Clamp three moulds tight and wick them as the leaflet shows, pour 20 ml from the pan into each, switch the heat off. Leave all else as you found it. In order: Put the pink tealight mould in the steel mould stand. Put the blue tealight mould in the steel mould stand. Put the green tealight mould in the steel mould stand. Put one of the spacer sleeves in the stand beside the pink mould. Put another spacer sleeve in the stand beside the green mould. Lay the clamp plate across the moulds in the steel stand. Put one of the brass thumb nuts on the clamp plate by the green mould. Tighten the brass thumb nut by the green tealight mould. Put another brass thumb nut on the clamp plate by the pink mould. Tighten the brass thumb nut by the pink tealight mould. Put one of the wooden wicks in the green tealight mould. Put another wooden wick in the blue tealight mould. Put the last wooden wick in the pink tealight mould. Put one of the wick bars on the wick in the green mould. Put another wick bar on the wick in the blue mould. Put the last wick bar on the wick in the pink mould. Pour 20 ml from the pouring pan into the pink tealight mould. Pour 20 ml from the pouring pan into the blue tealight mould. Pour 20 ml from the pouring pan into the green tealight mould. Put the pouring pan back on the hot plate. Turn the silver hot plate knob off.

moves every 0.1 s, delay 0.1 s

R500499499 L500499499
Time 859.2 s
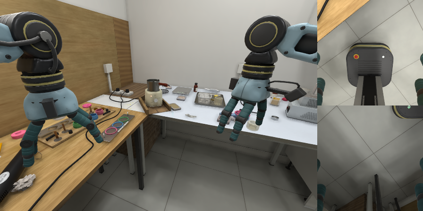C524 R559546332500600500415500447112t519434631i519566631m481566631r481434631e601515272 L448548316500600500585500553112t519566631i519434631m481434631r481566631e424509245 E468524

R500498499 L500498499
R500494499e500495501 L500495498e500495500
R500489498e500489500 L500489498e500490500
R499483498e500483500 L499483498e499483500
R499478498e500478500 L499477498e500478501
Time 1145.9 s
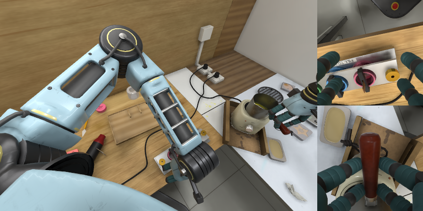C551 R616606320499600500400499494015t519485630i519517631m481514631r481487630e618547243 L521630284495599513404499471070t519543631i519457631m481457631r481543631e479541328 E526551

R499494500
R499490499
R499486499
R499482499
R498480500t500520491i500467480m500467480r500530483
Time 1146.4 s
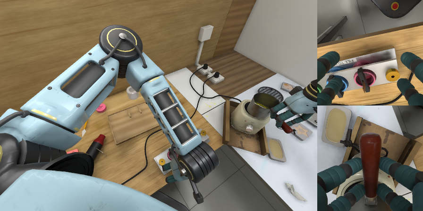C551 R616603320499600500400499494015t519486630i519516631m481514631r481487630e617547243 L520630283495599513404499471070t519543631i519457631m481457631r481543631e478541328 E526551

R498480499t500522489i500464477m500464476r500533479
R498483499t500525487i500461473m500461473r500536476
R499487500
R499492500t500524488
hold
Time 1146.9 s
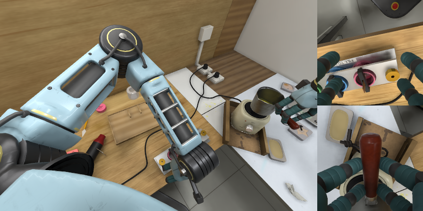C551 R616597320500600499400500494014t519486629i519516631m481514631r481488630e617544244 L520630283495599513404499471070t519543631i519457631m481457631r481543631e478541328 E526551

hold
hold
R496498498501498500500
R493498497501495500500
R488498495501490500500e501497498
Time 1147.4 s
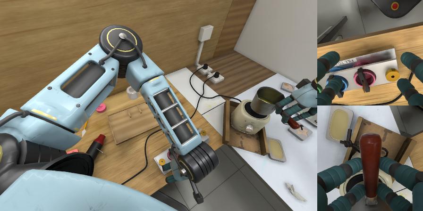C551 R616596320500600499400500493014t519486629i519516631m481514631r481488630e617544244 L520630283495599513404499471070t519543631i519457631m481457631r481543631e478541328 E526551

R483499494500485500500e500496499
R478499493500481500500
R475498493500479500500
R473498494501478500500
R472498495501477500500
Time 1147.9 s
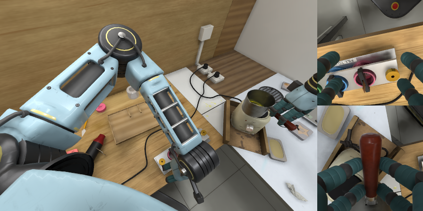C551 R608596318500600499405500469014t519486629i519516631m481514631r481488630e618542242 L520629283495599513404499471070t519543631i519457631m481457631r481543631e478541328 E526551

R471499495501477500500
R471499496500477501500
R470499497500477501500
R469498499500477501500
R469498500501477500500
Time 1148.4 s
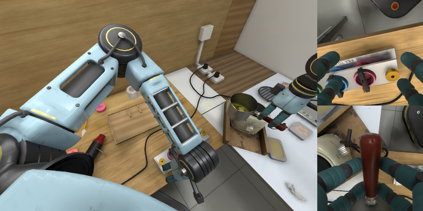C551 R596596316500600499421500439014t519486629i519516631m481514631r481488630e617543243 L520629283495599513404499471070t519543631i519457631m481457631r481543631e478541328 E526551

R468498501501477500500t500523489i500460472m500461472r500535477
R467500501501477500500e493497513
R466502501502477500500
R465505501504477500500
R466508501506478499500
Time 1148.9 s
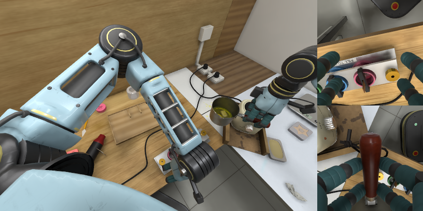C551 R583597317501600500446501416014t519486629i519516631m481514631r481488630e615543247 L521630283495599513404499471070t519543631i519457631m481457631r481543631e478541328 E526551

R465511501508478499500
R466513501509479500500
R465515501510479500500
R465516501511479501500
R464517501511479501500
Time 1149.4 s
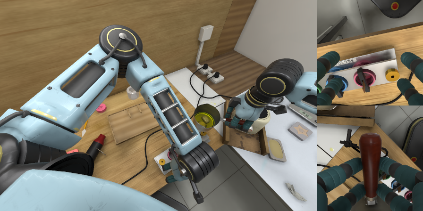C551 R568603319501599513476513404014t519486629i519516631m481514631r481488630e614545250 L521630283495599513404499471070t519543631i519457631m481457631r481543631e479541328 E526551

R464517501511480502500e497508505
R463516502511480502500
R463517502511479503500
R462517502510479504500
R462517502510479505500
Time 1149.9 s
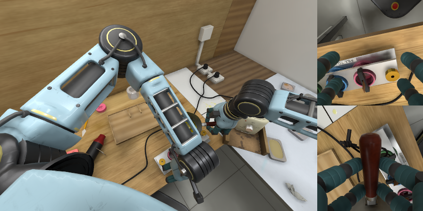C551 R553611320494596527506528404014t519486629i519516631m481514631r481488630e612549253 L521630283496599513404500471070t519543631i519457631m481457631r481543631e479541328 E526551

R462517503510479505500
R464518504510480506500
R469520505510481507500
R475521505511482508500
R484523504511485509500
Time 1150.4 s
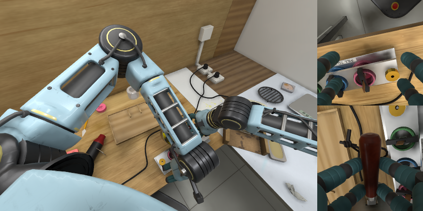C551 R537619323477590536531542415014t519486629i519516631m481515631r481488630e610555256 L521630283496599513404500471070t519543631i519457631m481457631r481543631e479541328 E526551

R492523503511488509500i500460471m500460471r500534478
R497520502509492508500
R500514501507496506500
R500508500504499504500
R500504499
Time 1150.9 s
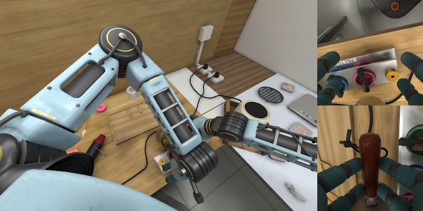C551 R534628324463582544538557427014t519486630i519516631m481515631r481488630e611564252 L521630284496599513404500471070t519543631i519457631m481457631r481543631e479541328 E526551

hold
hold
R500499499500500501500
hold
hold
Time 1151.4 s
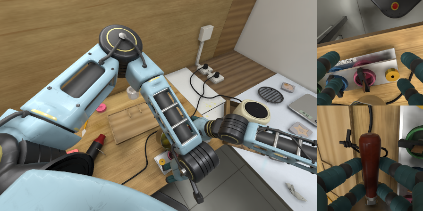C551 R534628324462581544537557427014t519486630i519516631m481514631r481488630e611565252 L521630284496599513404500471070t519543631i519457631m481457631r481543631e479541328 E526551

R499499499500500501500t500522490i500460470
R499500499501500502500
R500501498503501503500
R500502497505501504500
R500503496507501504500
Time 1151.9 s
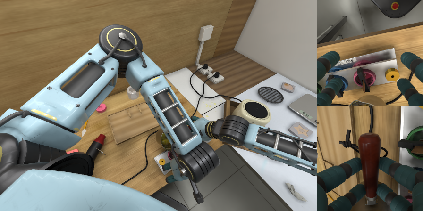C551 R534628324461580546536559428014t519485630i519516631m481514631r481488630e612565251 L521630283496599513404500471070t519543631i519457631m481457631r481543631e479541328 E526551

R500503496508501505500
R500503496508501505500
R500503496507501504500
R500502497505501503500
R499501498503501503500
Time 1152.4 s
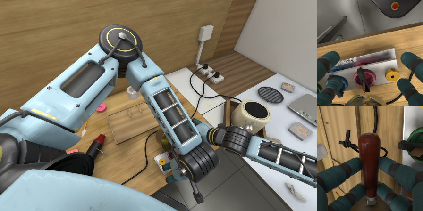C551 R534630323457572555531569434014t519485630i519516631m481514631r481488630e614570245 L521630284496599513404500471070t519543631i519457631m481457631r481543631e479541328 E526551

R499500498
hold
hold
hold
hold
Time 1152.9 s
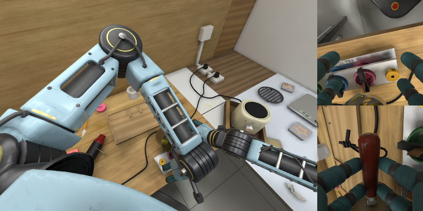C551 R534630323457570557529571436014t519485630i519516631m481514631r481488630e614572244 L521630284496599513404500471070t519543631i519457631m481457631r481543631e479541328 E526551

R499499499501500501500
hold
R499499499502500502500
R500499499502500502500
R500499498502500502500
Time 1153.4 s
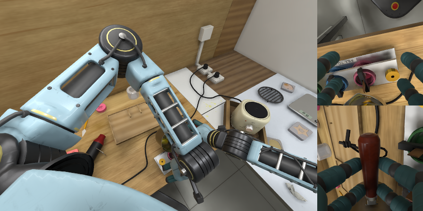C551 R534630323456568558529572437014t519485630i519516631m481514631r481488630e614572243 L521630284496599513404500471070t519543631i519457631m481457631r481543631e479541328 E526551

R500499498502500503500i500460470m500460470r500533479
R499499498503500503500
R500499498503500503500
R500499498503500503500
R500499499502500503500
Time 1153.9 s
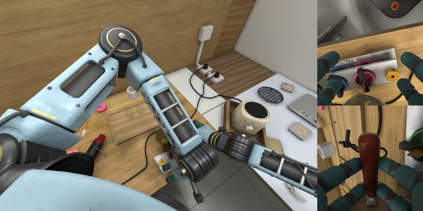C551 R535630323454565561527575440014t519485630i519516631m481514631r481488630e615574241 L521630284496599513404500471070t519543631i519457631m481457631r481543631e479541328 E526551

R499499499502500502500
R499499499501500502500
hold
hold
hold
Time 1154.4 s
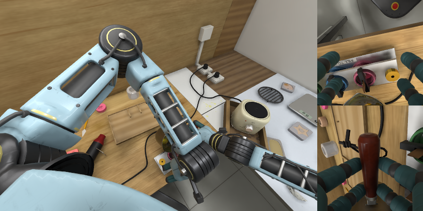C551 R535630323452562562525577441014t519485630i519516631m481514631r481488630e615575239 L521630284496599513404500471070t519543631i519457631m481457631r481543631e479541328 E526551

R500499499501500501500
hold
hold
hold
R499499499501500501500
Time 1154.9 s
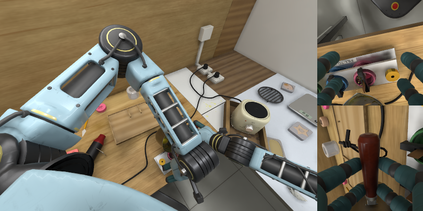C551 R535630323452562562524578442014t519485630i519516631m481514631r481488630e615575238 L521630284496599513404500471070t519543631i519457631m481457631r481543631e479541328 E526551

hold
hold
hold
hold
R499499499500500501500
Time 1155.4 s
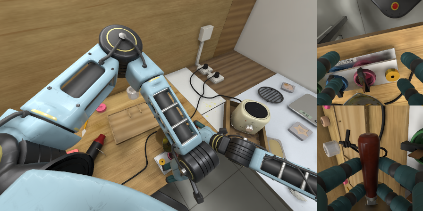C551 R535630323452561563524578443014t519485630i519516631m481514631r481488630e615575238 L521630284496599513404500471070t519543631i519457631m481457631r481543631e479541328 E526551

R499499498501500501500
hold
R499499498501500501500
hold
hold
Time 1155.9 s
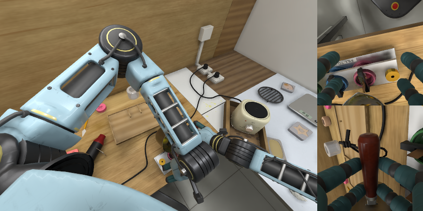C551 R535630322452560564524579444014t519485630i519516631m481514631r481488630e615576237 L521630284496599513404500471070t519543631i519457631m481457631r481543631e479541328 E526551

hold
R499499499501500501500
Rt500522491i500460469m500460469r500533480
R500499499501500502500
hold
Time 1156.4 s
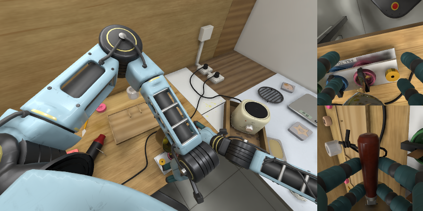C551 R535630322451559564523580445015t519485630i519516630m481514631r481487630e615576237 L521630284496599513404500471070t519543631i519457631m481457631r481543631e479541328 E526551

hold
Rt500524489m500461470r500534479
R499499499501500501500
hold
hold
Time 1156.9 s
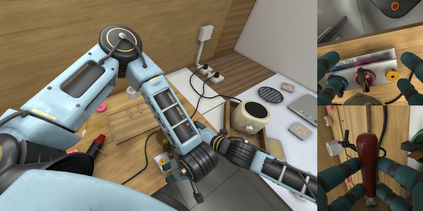C551 R535630322451558565523581445015t518484631i519515630m481514630r481487631e615577236 L521630284496599513404500471070t519543631i519457631m481457631r481543631e479541328 E526551

hold
hold
hold
R499499499500500501500
R499499498501500501500
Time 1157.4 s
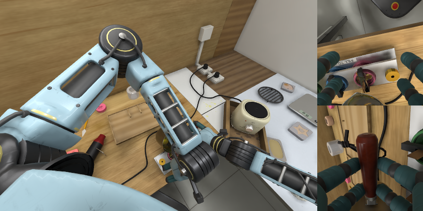C551 R535630322450558565522581446015t518484631i519515630m481514630r481487631e615577236 L521630284496599513404500471070t519543631i519457631m481457631r481543631e479541328 E526551

hold
R500499499501500501500
R500499499
hold
R499499499500500501500
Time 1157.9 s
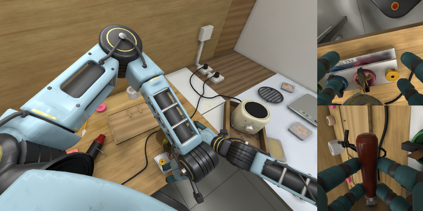C551 R535630322450556566522582447015t518484631i519515630m481514630r481487631e615577235 L521630284496599513404500471070t519543631i519457631m481457631r481543631e479541328 E526551

hold
hold
hold
R499499499500500501500
R499499499501500501500
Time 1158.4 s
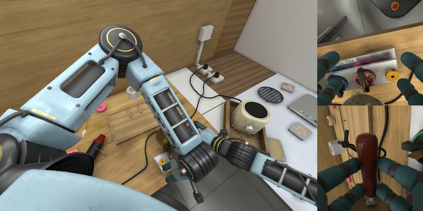C551 R535630322450556566522582447015t518484631i519515630m481514630r481487631e615577235 L521630284496599513404500471070t519543631i519457631m481457631r481543631e479541328 E526551

hold
R499499498501500501500
hold
hold
hold
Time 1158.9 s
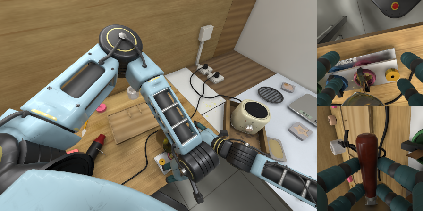C551 R535630322450555566521583448015t518484631i519515630m481514630r481487631e615578234 L521630284496599513404500471070t519543631i519457631m481457631r481543631e479541328 E526551

R500498499501500501500
hold
R499499499501500502500
R499499499
hold
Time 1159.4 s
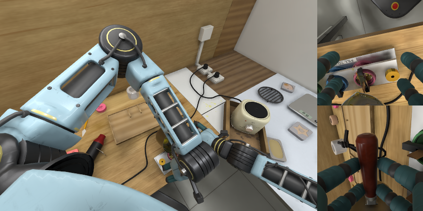C551 R535630322449554567520583449015t518484631i519515630m481514630r481487631e615578233 L521630284496599513404500471070t519543631i519457631m481457631r481543631e479541328 E526551

R500499499501500501500
hold
R499499499
hold
hold
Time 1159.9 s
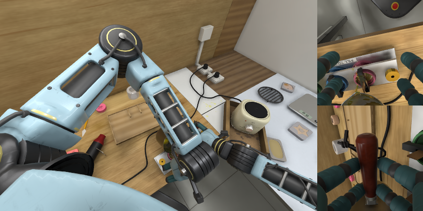C551 R535630322449553568520584449015t518484631i519515630m481514630r481487631e615579233 L521630284495599513404500471070t519543631i519457631m481457631r481543631e479541328 E526551

hold
R499499499501500501500
hold
hold
R499499498501500501500
